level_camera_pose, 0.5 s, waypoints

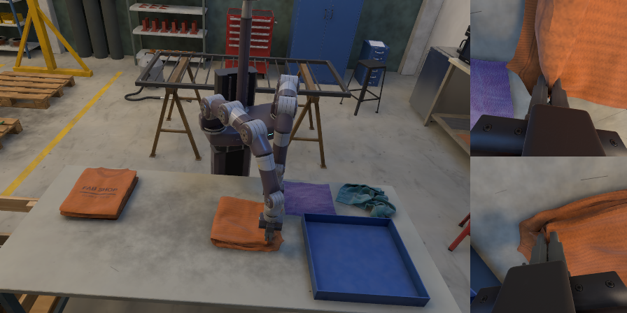R 194 1068 899, 0 100 0, -99 0 13, 6. L 227 1073 1105, 0 100 0, -99 0 14, 9. Base. Camera 1952, 3 58 81, 100 -5 0
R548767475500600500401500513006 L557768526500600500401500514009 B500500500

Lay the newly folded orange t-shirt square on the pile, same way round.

R548767475500600500401500513007 L556768526500600500401500513005
